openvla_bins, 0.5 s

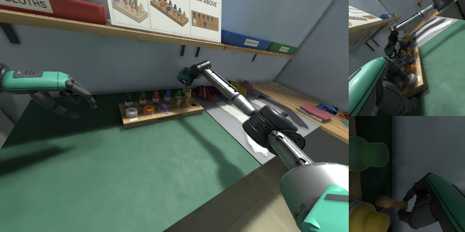R 71 -201 723, 25 20 95, -84 -44 31, 8, tips 15 30 124, 16 62 125, 6 44 66, -10 41 58, -21 41 52. L -256 -17 327, 20 58 79, -81 54 -20, 21, tips 15 -22 124, 15 -71 125, 6 -44 75, -10 -40 66, -22 -39 59. Base. Head -28 20. Camera 1103, 17 -76 -63

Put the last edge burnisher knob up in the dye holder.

140 124 107 128 128 128 0 128 128 128 128 128 128 128 129 127 127 129 127 128 129 127 128 128 128 128 128 128 55 128 128 128 128 128 128 128 128 128 128 128 128 128 128 128 128 128 128 128 128
